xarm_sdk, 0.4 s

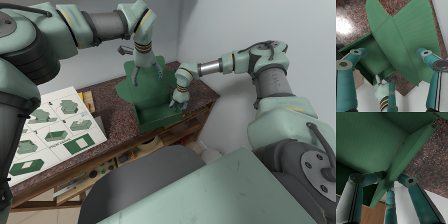R 475 -277 863, 0 5 -100, -2 -100 -5, 4, tips 0 -21 142, 4 -1 145, -5 -2 146. L 577 -131 1074, 31 0 -95, 95 -2 31, 121, tips 0 69 147, 59 -34 147, -59 -34 147. Base. Head -24 51. Camera 96 -33 1391, 56 -25 -79, -41 -91 0
right.set_servo_cartesian([474.9, -277.0, 863.4, -177.1, 0.0, -1.1])
right.set_gripper_position(26)
right.move_thumb(0.0, -21.3, 142.3)
right.move_index(3.6, -1.2, 144.8)
right.move_middle(-5.3, -1.6, 146.3)
left.set_servo_cartesian([577.3, -131.4, 1073.6, 161.7, -0.1, 88.9])
left.set_gripper_position(724)
left.move_thumb(0.0, 68.7, 146.6)
left.move_index(59.2, -34.3, 146.6)
left.move_middle(-59.2, -34.2, 146.5)
base.move(0.0, 0.0, 0.0)
head.move(-24.2, 51.5)

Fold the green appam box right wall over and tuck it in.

right.set_servo_cartesian([492.5, -278.8, 864.3, -177.0, 0.0, 0.4])
right.set_gripper_position(204)
right.move_thumb(0.0, -0.3, 131.2)
right.move_index(-31.1, -18.1, 110.2)
right.move_middle(32.9, -19.2, 108.5)
left.set_servo_cartesian([506.2, -119.9, 1093.7, 162.0, -0.3, 90.2])
left.set_gripper_position(725)
left.move_thumb(0.0, 69.1, 146.5)
left.move_index(58.9, -34.0, 146.4)
left.move_middle(-58.8, -33.9, 146.4)
